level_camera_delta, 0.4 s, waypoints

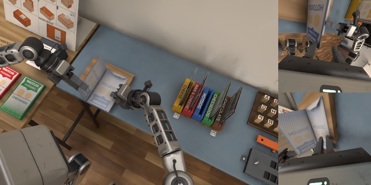R -103 866 376, -66 65 37, 58 76 -30, 10. L -219 765 368, 62 72 -31, 64 -70 -32, 50. Base. Camera 906, 0 91 41, 100 0 0

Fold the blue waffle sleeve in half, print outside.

R499517498497498498502 L550520480494500487476 B500500500
